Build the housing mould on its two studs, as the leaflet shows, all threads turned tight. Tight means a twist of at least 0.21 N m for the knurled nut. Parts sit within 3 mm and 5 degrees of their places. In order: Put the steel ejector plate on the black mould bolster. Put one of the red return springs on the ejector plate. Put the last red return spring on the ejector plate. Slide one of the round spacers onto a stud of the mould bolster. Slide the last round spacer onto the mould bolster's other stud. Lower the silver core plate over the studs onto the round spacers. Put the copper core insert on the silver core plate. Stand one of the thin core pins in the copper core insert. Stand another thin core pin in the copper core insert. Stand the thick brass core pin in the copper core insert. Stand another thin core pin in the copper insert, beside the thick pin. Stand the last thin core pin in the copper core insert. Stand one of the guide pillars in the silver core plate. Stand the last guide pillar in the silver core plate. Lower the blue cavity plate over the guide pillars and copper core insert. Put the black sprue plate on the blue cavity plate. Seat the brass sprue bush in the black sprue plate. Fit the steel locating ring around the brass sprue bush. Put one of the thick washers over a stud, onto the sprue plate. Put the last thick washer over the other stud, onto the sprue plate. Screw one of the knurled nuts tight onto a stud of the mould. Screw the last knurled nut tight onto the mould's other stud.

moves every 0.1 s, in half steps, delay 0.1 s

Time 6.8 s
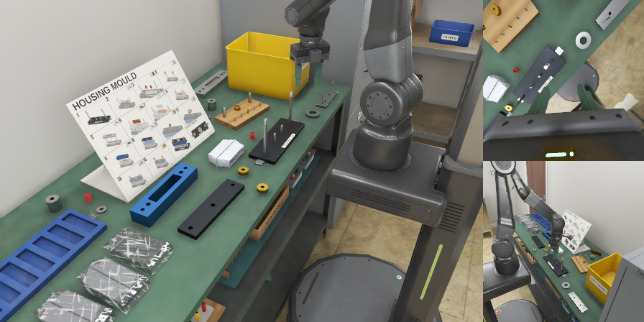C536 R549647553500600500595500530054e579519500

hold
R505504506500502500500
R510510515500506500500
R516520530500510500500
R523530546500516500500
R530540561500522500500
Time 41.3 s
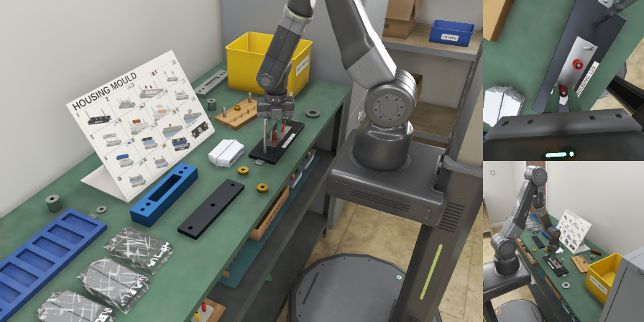C536 R522682532500600500600500503015e537535509

hold
R502500499500500500500
hold
R501498502
R503488500
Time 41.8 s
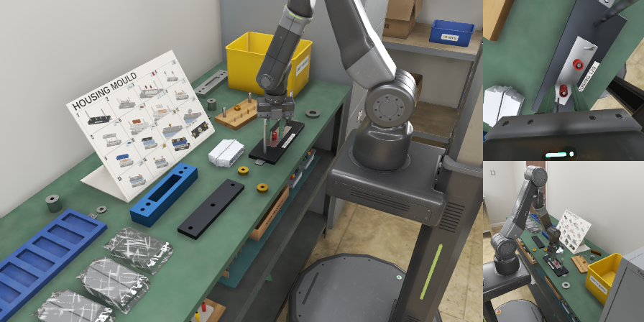C536 R522682532500600500600500504031e537535509

R502474499500500500517
R496456498
R485442497
R457442490
R428450483
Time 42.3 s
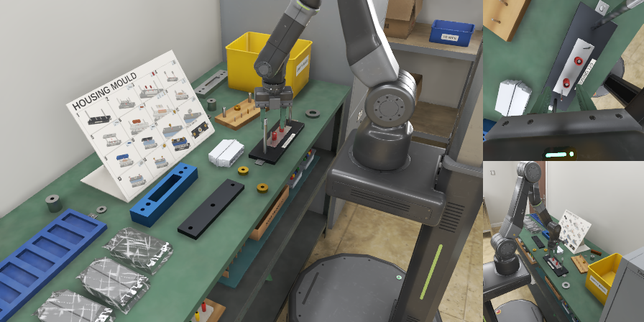C536 R517670531500600500600500504048e547529503

R409466475502498499500
R401478471503496500500
R400486469506488501500
R402492465508482501500
R405496460512478503500
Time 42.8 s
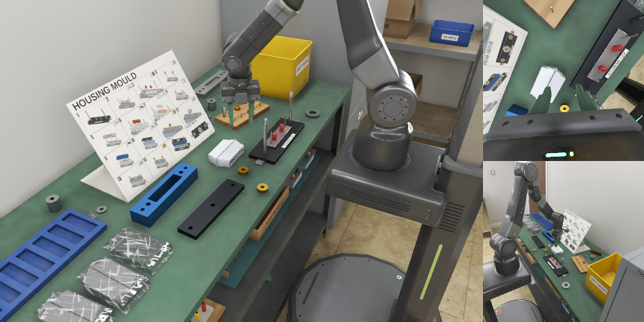C536 R491664523500600505599499512048e540531496

R407496456512476503500
R408494450511474504500
R411492445512474506500
R416490438513474507500
R420488433513472507500
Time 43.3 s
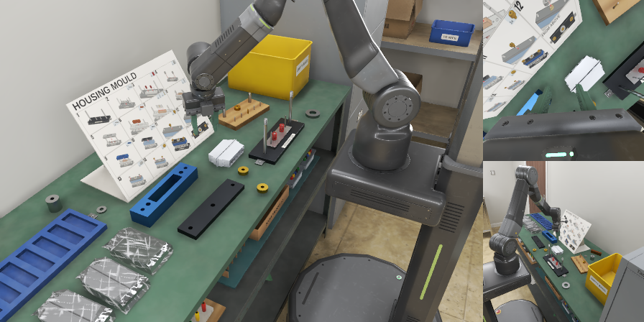C536 R465663508494598517593500536048e530537485

R425484430513472507500
R428482427513472507500
R428478427513470510500
R428478427513470510500
R426478425511470511500
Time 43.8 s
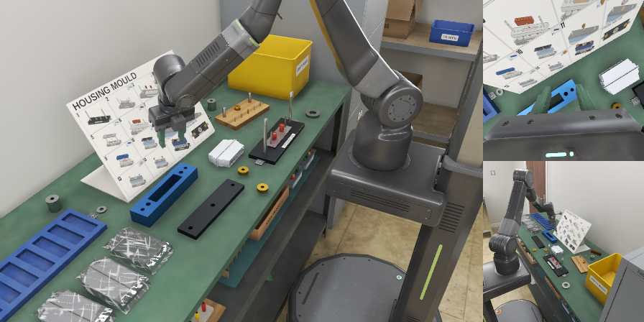C536 R444658488481595526580499560048e525543473

R425480427511470511500
R420482430511470511500
R417488436510470513500
R410496441508470514500
R408502445508470514500
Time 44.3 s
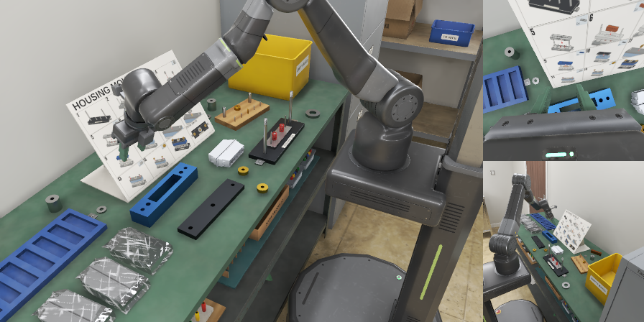C536 R421655468463589528559499580048e517552463

R406514454507472512500
R404524461505472513500
R404536471505474513500
R407546481505474513500
R411556491504476515500
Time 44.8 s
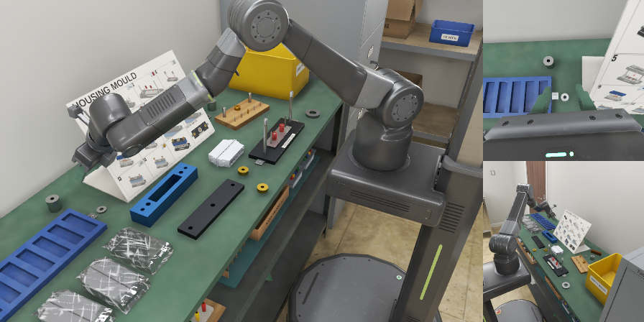C536 R394663458447582522537499593048e504571458

R418560498503478513500
R430558504501482512500
R445552508502486509500
R465538507501492504500
R481522508500496503500
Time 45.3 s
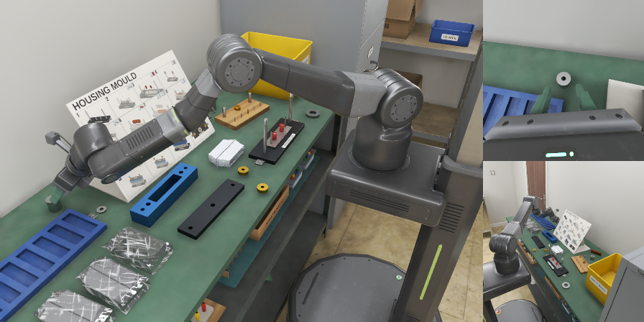C536 R376678458438577515523499597048e494591459

R492508506
hold
hold
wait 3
R504496502
hold
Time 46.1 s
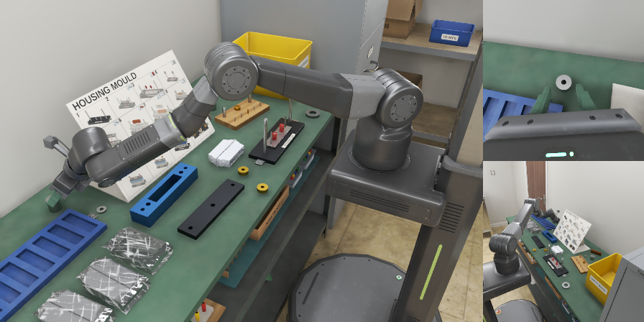C536 R375679458438577514522499598048e493593460

hold
hold
R497504505
R491510507498502501500
R482520506
R479526506
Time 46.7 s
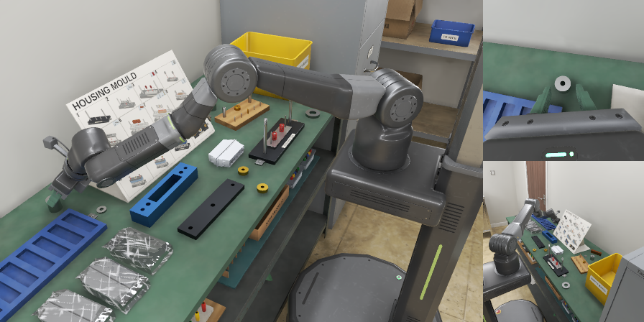C536 R373681459437577515523500597048e491598460

R484522505
R490512503
hold
R501498502
R503496500500500500460
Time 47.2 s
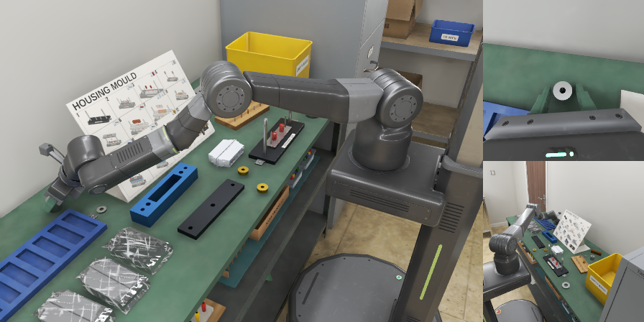C536 R369686460438577515523500597048e490604460

R503498500500500500460
R503498500500500500460
hold
R503496500498500501460
R503496500498500501490
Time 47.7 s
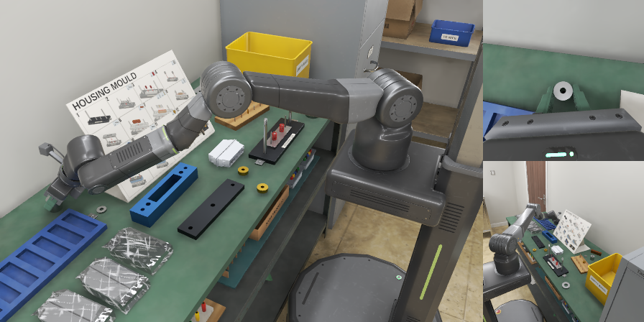C536 R369686460438577515523500597034e490604460

R503496500500500500490
R503496500500500500490
R503494500
R503486500
R507472499
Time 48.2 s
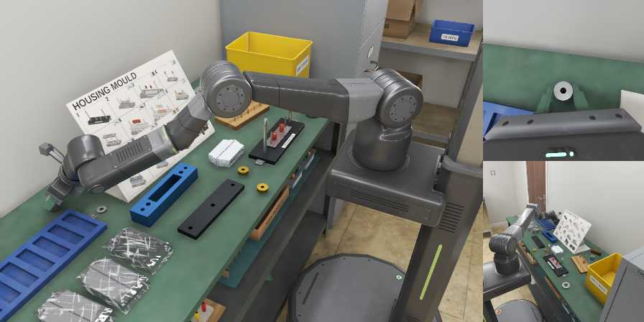C536 R369686460438577514523500597034e490603460

R526454497501504502500
R548442493501510502500
R572438492500514500500
R590442495500518500500
R600448501500520500500
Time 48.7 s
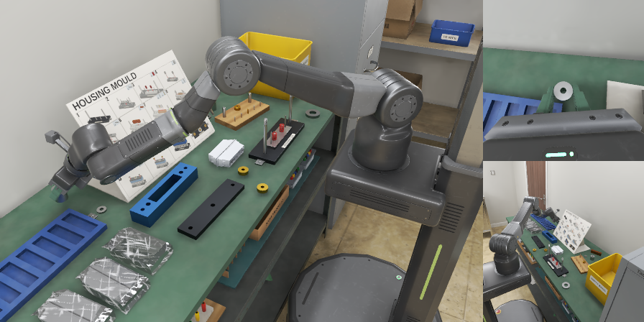C536 R381673459439576520531500595034e498581459

R603454505500520500500
R604460513500520500500
R605464517500522497500
R606466521500524497500
R605466524500524500500
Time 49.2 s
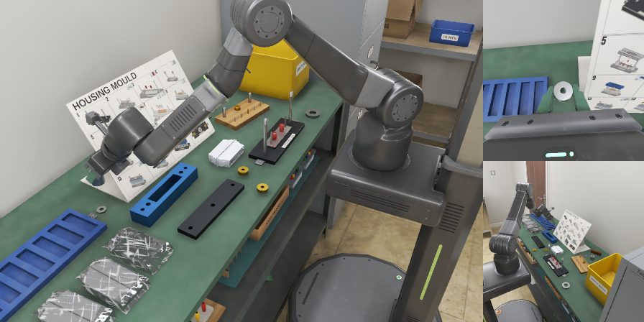C536 R409662461444577531549500587034e513558459

R607470530500524500500
R607472533500524500500
R604474538502526499500
R603478541502526499500
R604480545500526500500
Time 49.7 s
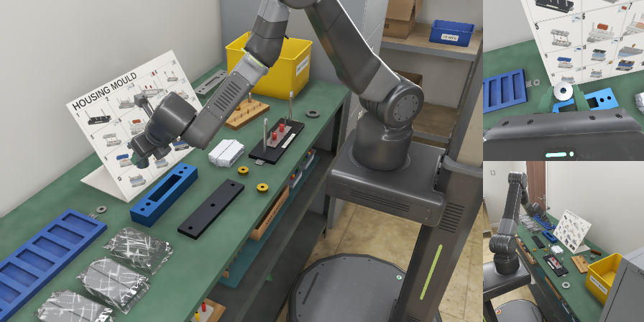C536 R437654470452577543567500574034e528543462

R604480548500524500500
R601482551502524499500
R600484554502526499500
R600488556500524500500
R600488559500524500500
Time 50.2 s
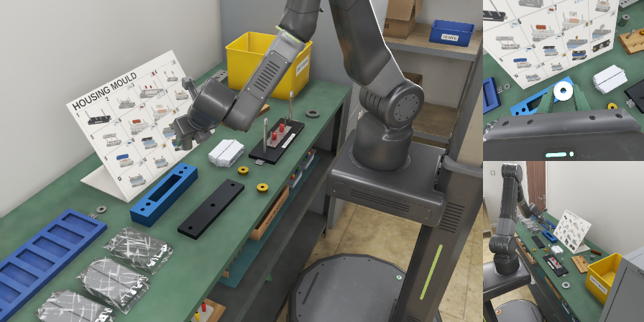C536 R465650483463576553582501557034e542532467

R596490562500524497500
R594492561500522497500
R595494563500520500500
R595496566500520500500
R592500565502520499500
